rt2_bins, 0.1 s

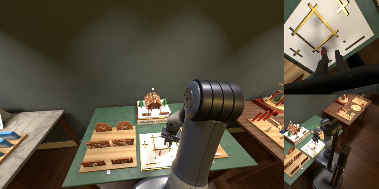R 333 -64 128, -10 6 -99, -44 -90 -1, 20. Base. Camera 27 144 782, 81 -9 -59, -11 -99 0

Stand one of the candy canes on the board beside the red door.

0 132 107 129 128 126 109 208 128 128 128
